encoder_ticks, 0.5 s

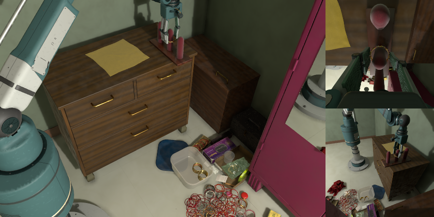R joints 21 56 119 0 90 -66, 1026 -390 885, 0 0 -100, 70 -71 -1, 68. Torso joints 178. Camera -482 -645 1807, 69 14 -71, 20 -98 1
2292,2688,3404,2049,3075,1296,68,178

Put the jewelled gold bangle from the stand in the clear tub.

2292,2638,3335,2050,3073,1296,60,178
